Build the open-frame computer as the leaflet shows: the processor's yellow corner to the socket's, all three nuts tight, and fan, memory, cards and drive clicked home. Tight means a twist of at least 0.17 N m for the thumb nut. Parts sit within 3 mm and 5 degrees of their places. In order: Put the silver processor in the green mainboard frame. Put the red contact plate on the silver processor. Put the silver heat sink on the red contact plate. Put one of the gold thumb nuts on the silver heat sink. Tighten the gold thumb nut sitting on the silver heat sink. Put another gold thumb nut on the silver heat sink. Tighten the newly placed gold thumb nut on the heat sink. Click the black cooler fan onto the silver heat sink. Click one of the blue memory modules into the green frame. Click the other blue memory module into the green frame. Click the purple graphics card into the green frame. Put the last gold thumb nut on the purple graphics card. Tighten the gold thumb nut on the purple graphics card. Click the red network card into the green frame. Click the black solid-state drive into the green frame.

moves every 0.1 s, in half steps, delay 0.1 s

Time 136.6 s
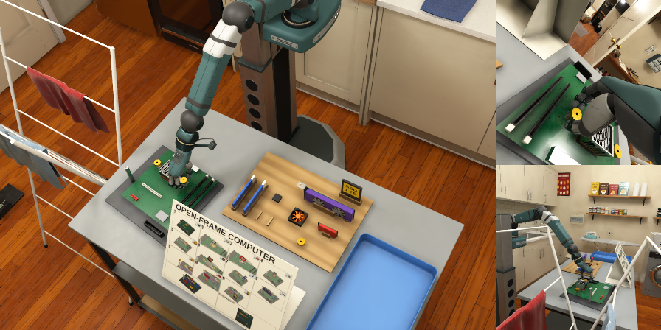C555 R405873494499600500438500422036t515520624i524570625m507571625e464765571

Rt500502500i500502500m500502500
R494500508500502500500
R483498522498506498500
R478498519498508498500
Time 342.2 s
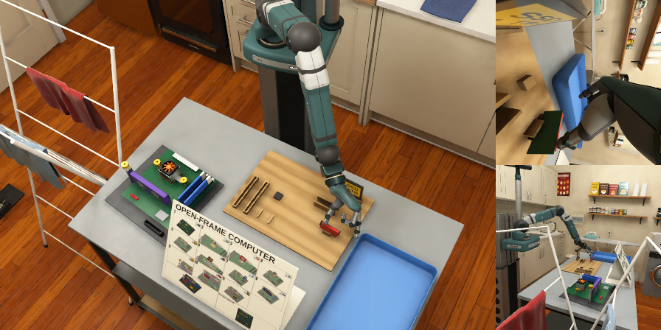C555 R534867438467571438583490444062t513494624i515599626m506544574e512758534

R486518508t503500501
R488516508498500502500
R493508507t501501500
R497502504
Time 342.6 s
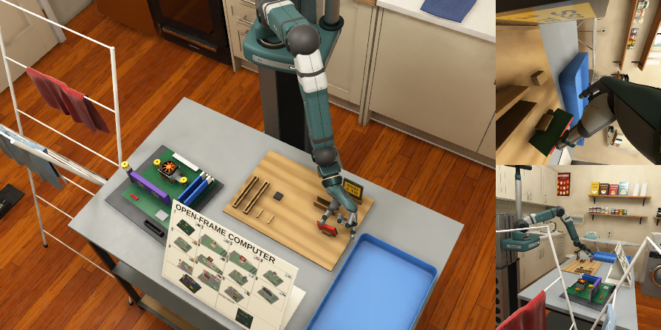C555 R532870440466570437583490445062t514494624i515599626m506544574e511759533

R500490500
R502476498t502501500
R504468499
R504468499500500498500
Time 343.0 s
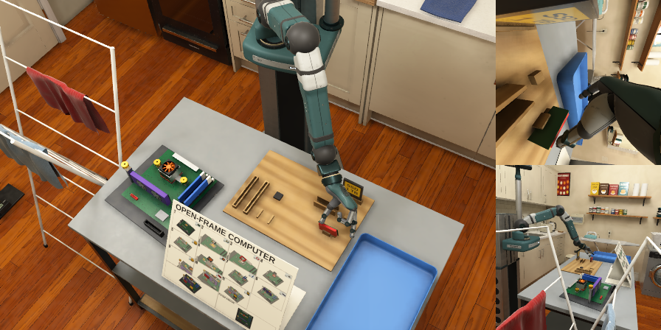C555 R532866439466570437583490445061t516495624i515599626m506544574e511757535

R502480500t500499500
hold
hold
hold
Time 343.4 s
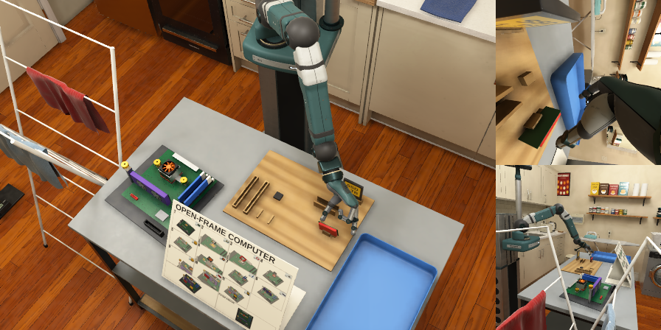C555 R533863439467571438582490444062t515494624i515599626m506544574e511755536

R492480499500502498500
R476464496503506496500
R447464492505514493500
R414480491508522489500
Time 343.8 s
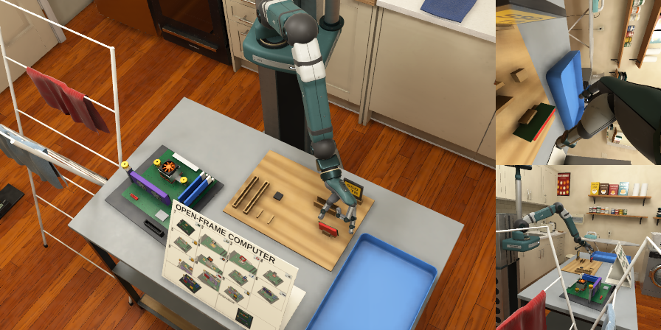C555 R526858439465573442578488439062t515494624i515599626m506544574e508751537

R394488491509528485500
R385490493509530483500
R383488497509532483500
R382488501509532483500
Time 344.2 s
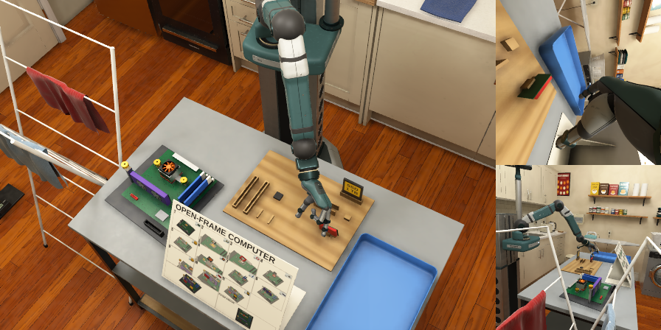C555 R506856438463580453564485425062t515494624i515599626m506544574e498747537

R381488505509532483500
R381488507509534483500
R382488513507534483500
R381490517507534483500
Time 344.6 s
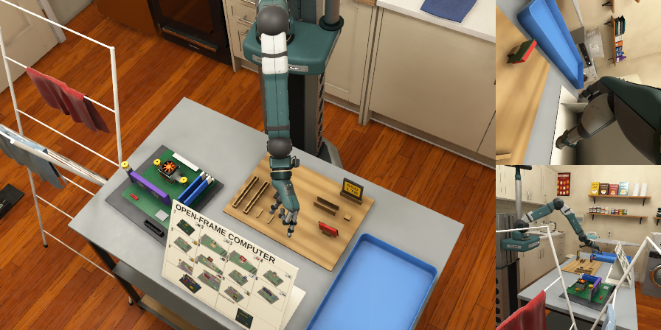C555 R483854440464587466543483411062t515494624i515599626m506544574e488744539

R380490521505534483500
R382488525505534483500
R385488530505534483500
R384488534505536483500
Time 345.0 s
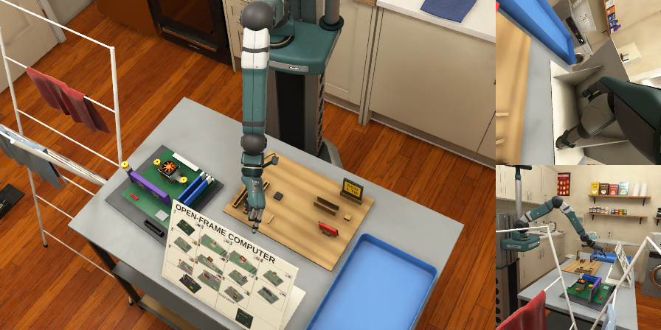C555 R460852445469592478518483403062t515494624i515599626m506544574e478742542

R385490538503536482500
R387490542503536482500
R390490547503536482500
R391488549501536484500
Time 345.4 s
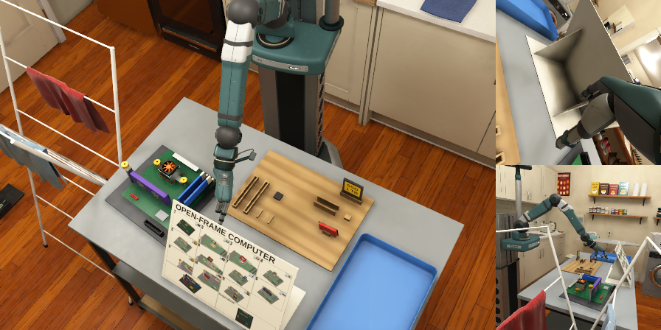C555 R438850454477596487490485402062t515494624i515599626m506544574e469739547

R393490554501536484500
R396490558501536484500
R399490561501536484500
R403488564499536484500
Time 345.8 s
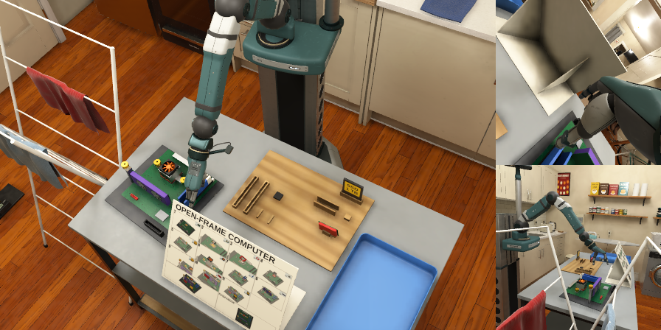C555 R418848465486599492464488407062t515494624i515599626m506544574e461737552

R404490568499538484500
R406490570499538484500
R410490573499536486500
R415490576499536486500
